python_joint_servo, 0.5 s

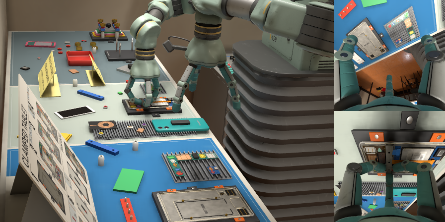R joints 75 46 -89 111 -128 92 66, 450 -187 20, -1 14 -99, -88 47 7, 18, tips 0 -17 133, 15 8 132, -15 9 133. L joints 114 55 -102 120 -110 109 -61, 409 262 221, 0 0 -100, 0 -100 0, 142, tips 0 82 147, 71 -41 147, -71 -41 147. Torso joints 359. Base. Camera 786 1410 696, -23 -89 -39, -97 22 6
right.servo_j([1.306, 0.802, -1.561, 1.934, -2.227, 1.605, 1.154])
right.gripper.move(0.018)
right.move_thumb(0.000, -0.017, 0.133)
right.move_index(0.015, 0.008, 0.132)
right.move_middle(-0.015, 0.009, 0.133)
left.servo_j([1.983, 0.959, -1.776, 2.101, -1.919, 1.910, -1.068])
left.gripper.move(0.142)
left.move_thumb(0.000, 0.082, 0.147)
left.move_index(0.071, -0.041, 0.147)
left.move_middle(-0.071, -0.041, 0.147)
torso.move(0.359)
base.move(0.000, 0.000, 0.000)

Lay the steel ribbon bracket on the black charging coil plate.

right.servo_j([1.305, 0.803, -1.562, 1.933, -2.227, 1.603, 1.153])
right.gripper.move(0.006)
right.move_thumb(0.000, -0.014, 0.132)
right.move_index(0.008, 0.005, 0.133)
right.move_middle(-0.007, 0.004, 0.133)
